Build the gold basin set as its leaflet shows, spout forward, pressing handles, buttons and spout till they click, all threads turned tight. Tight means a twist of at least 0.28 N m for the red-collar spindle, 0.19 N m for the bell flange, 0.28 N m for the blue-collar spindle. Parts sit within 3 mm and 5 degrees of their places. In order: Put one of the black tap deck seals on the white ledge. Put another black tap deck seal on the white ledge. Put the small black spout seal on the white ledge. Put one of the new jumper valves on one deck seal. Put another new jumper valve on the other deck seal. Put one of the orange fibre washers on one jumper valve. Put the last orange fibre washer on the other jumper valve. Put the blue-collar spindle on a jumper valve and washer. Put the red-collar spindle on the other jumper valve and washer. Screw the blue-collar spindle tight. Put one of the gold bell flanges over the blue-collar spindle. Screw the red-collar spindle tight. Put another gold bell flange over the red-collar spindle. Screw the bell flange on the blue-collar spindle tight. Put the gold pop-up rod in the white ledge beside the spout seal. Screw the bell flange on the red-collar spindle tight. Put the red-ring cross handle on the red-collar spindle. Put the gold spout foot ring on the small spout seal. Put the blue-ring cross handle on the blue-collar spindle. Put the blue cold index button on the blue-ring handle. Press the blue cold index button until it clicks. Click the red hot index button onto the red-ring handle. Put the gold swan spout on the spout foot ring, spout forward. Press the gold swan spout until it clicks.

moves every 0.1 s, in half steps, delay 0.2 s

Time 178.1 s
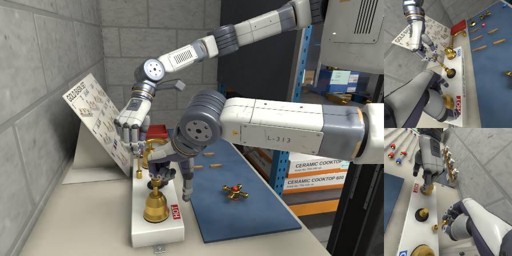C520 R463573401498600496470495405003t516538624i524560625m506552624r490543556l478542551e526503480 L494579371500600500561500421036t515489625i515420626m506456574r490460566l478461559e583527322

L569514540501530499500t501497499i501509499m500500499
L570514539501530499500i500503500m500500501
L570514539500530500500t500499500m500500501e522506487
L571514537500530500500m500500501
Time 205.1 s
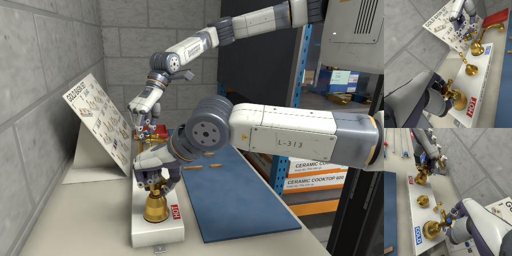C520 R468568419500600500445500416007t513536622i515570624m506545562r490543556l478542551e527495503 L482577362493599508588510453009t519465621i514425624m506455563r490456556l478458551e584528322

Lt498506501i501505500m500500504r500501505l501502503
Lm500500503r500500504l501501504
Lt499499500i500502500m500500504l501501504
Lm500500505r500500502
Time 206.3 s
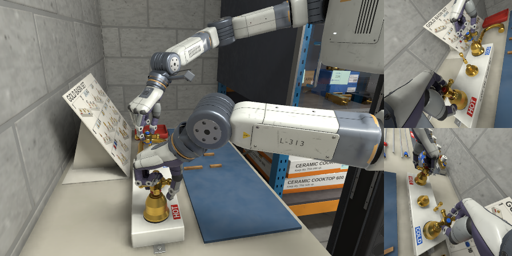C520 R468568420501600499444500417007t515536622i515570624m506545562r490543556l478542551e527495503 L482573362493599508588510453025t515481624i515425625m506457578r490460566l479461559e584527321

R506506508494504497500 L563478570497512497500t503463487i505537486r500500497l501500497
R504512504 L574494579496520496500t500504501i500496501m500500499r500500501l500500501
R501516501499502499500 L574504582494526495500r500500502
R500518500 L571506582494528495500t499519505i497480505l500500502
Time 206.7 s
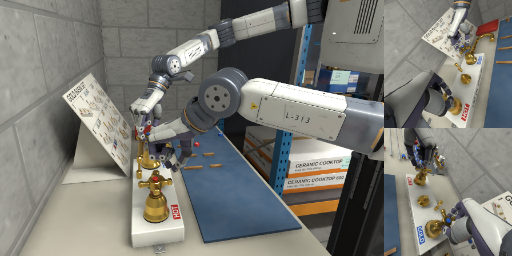C520 R469569421503600495442497419007t515536622i515570624m506545562r490543556l478542551e528496505 L490566371494600507585509449000t516459619i518449619m507457574r490460564l479461558e586527320

R500520500 L568512583493528493500
L568516580494528495500
L561520573494524495500
L548524557496516496500
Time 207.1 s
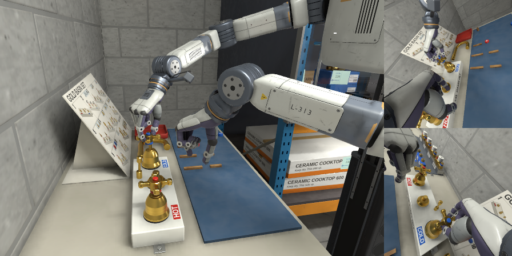C520 R468569421503600494441497419007t515536622i515570623m506545562r490543556l478542551e528497505 L505567388498600503574503433021t515478625i516428625m506457574r490460566l479461560e588529321

L530520538497510497500
L514512518
hold
hold
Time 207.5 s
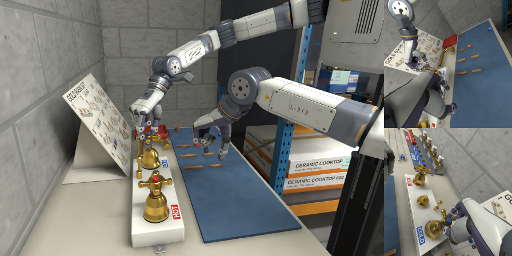C520 R468569421503600494441497419007t515536622i515570623m506545562r490543556l478542551e528497505 L514571398500600500567500426022t515479625i515427625m506457574r490460566l479461560e589532324

hold
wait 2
L491502498
L491504498
hold
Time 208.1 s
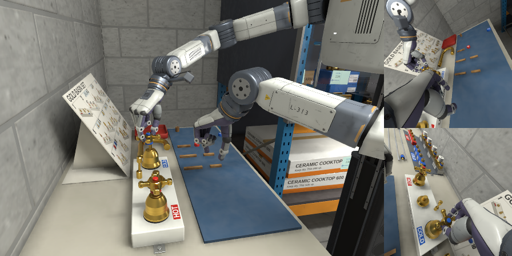C520 R468569421503600494441497419007t515536622i515570623m506545562r490543556l478542551e528497505 L515571398500600500567500426022t515479625i515427625m506457574r490460566l479461560e589533324

hold
hold
Le506510508
Le519534530
Le530552551
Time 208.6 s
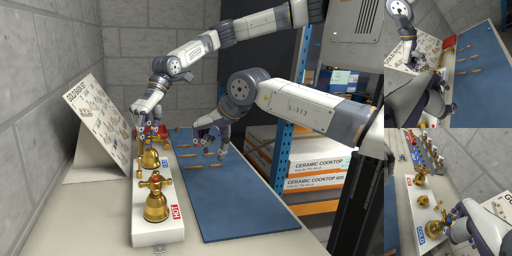C520 R468569421503600494441497419007t515536622i515570623m506545562r490543556l478542551e528497505 L514571398500600500567500426022t515479625i515427625m506457574r490460566l479461560e588533324

L497502500e533558565
Le534556573
Le531552582
Le529546585
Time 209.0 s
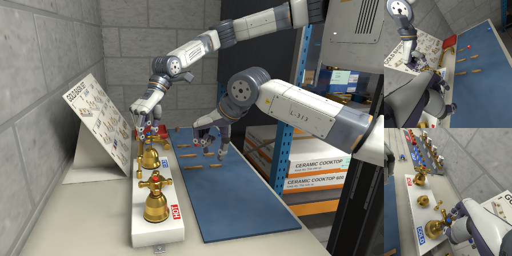C520 R468569421503600494441497419007t515536622i515570623m506545562r490543556l478542551e528497505 L514571398500600500567500426022t515479625i515427625m506457574r490460566l479461560e595543337

Le525538589
Le522532595
L496502499e520524598
Le514516577
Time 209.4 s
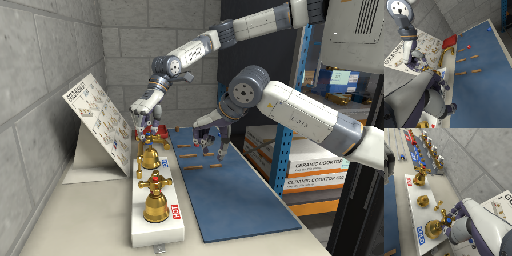C520 R468569421503600494441497419007t515536622i515570623m506545562r490543556l478542551e528497505 L514571398500600500567500426022t515479625i515427625m506457574r490460566l479461560e599550349

hold
L497502497
hold
R503518500
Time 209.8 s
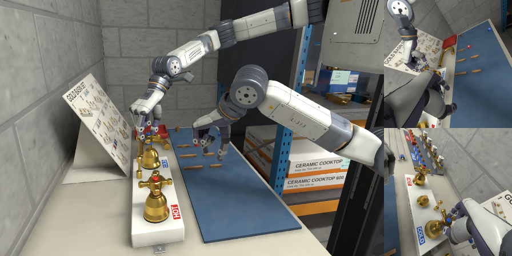C520 R468569421503600494441497419007t515536622i515570623m506545562r490543556l478542551e528497505 L514571398500600500567500426022t515479625i515427625m506457574r490460566l479461560e601553364

hold
Le499498489
Le493492454
Le486484420
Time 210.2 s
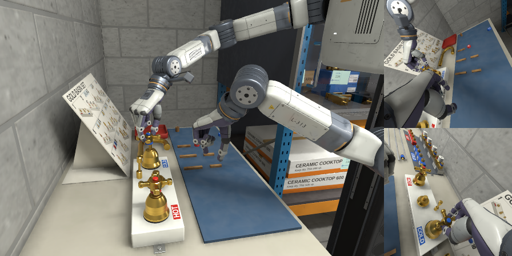C520 R468569421503600494441497419007t515536622i515570623m506545562r490543556l478542551e528497505 L514571398500600500567500426022t515479625i515427625m506457574r490460566l479461560e601553364

Le479474403
Le478466405
Le474460409
L497502500e471454415
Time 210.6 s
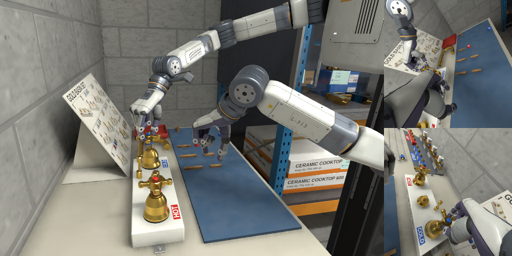C520 R468569421503600494441497419007t515536622i515570623m506545562r490543556l478542551e528497505 L514571398500600499567500426022t515479625i515427625m506457574r490460566l479461560e598549346

Rt505536480 Le469448421
Le466442427
Le465440434
Le466438442
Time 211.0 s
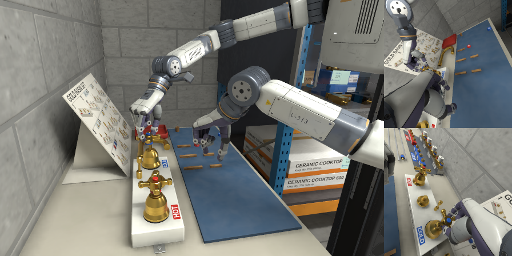C520 R468569421503600494441497419007t515536622i515570623m506545562r490543556l478542551e528497505 L514571398500600499567500426022t515479625i515427625m506457574r490460566l479461560e592539330

Le475452459
hold
hold
hold
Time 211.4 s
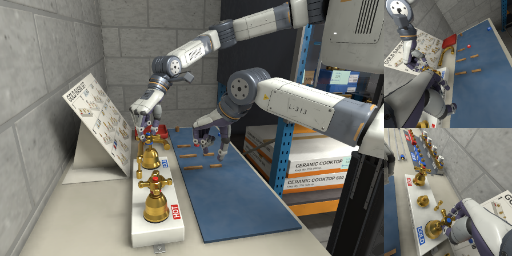C520 R468570421503600494441497419007t515536622i515570623m506545562r490543556l478542551e528497505 L514571398500600500567500426022t515479625i515427625m506457574r490460566l479461560e587530322

hold
Le506510508
Le519534527
Le530554548
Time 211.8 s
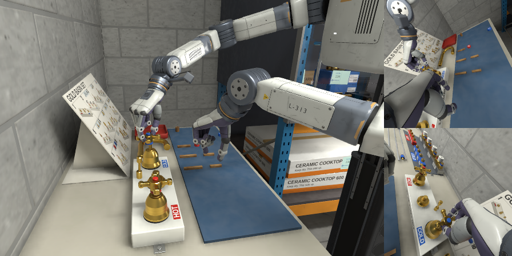C520 R468569421503600494441497419007t515536622i515570623m506545562r490543556l478542551e528497505 L514571398500600500567500426022t515479625i515427625m506457574r490460566l479461560e587530322

L497502500e534562560
Le535560569
Le532556575
Le530550580
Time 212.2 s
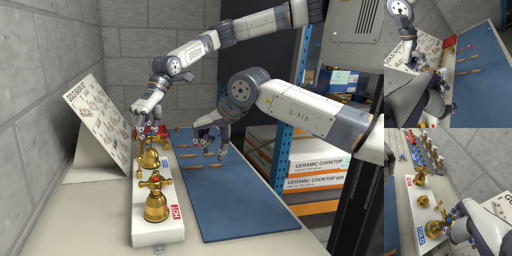C520 R468569421503600494441497419007t515536622i515570623m506545562r490543556l478542551e528497505 L514571398500600500567500426022t515479625i515427625m506457574r490460566l479461560e593541333

Le527544586
Le525538592
Le522532598
Le520524598
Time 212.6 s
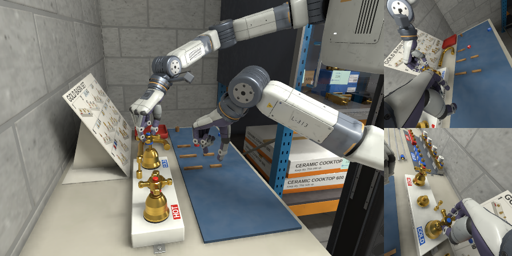C520 R468569421503600494441497419007t515536622i515570623m506545562r490543556l478542551e528497505 L514571398500600500567500426022t515479625i515427625m506457574r490460566l479461560e598548346

Le512512570
hold
hold
hold
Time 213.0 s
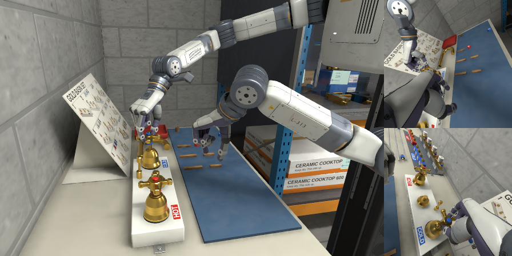C520 R468569421503600494441497419007t515536622i515570623m506545562r490543556l478542551e528497505 L514571398500600500567500426022t515479625i515427625m506457574r490460566l479461560e601553363

R497508500
R492500500501498499500
R497498500502494504500
R503500500501488511500
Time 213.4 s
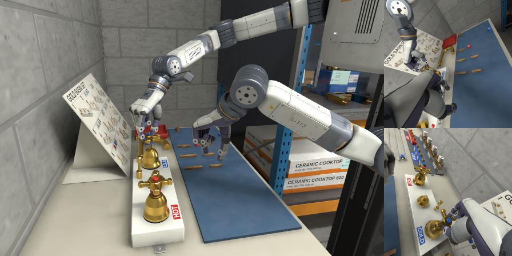C520 R468569421503600494442497419007t515536622i515570623m506545562r490543556l478542551e528497505 L514571398500600500567500426022t515479625i515427625m506457574r490460566l479461560e601553364

R507502501
R504504501
R503508500
R500514500
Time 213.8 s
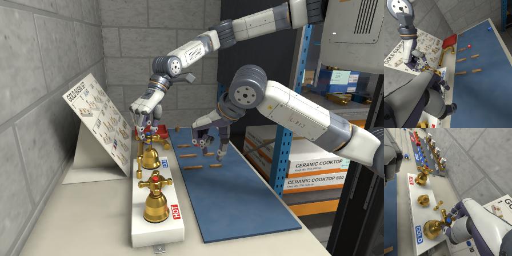C520 R468569421499600495446495416007t515536622i515570623m506545562r490543556l478542551e528497506 L513571398500600500567500426022t515479625i515427625m506457574r490460566l479461560e601553364

R500518500
R501520501
R501522501
hold
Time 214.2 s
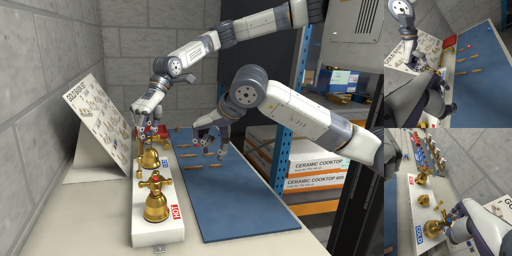C520 R468569421498600494446494416007t515536622i515570623m506545562r490543556l478542551e529498506 L514571398500600500567500426022t515479625i515427625m506457574r490460566l479461560e601553364

hold
R497510500
R494500500e496492496
R500498500501500501500
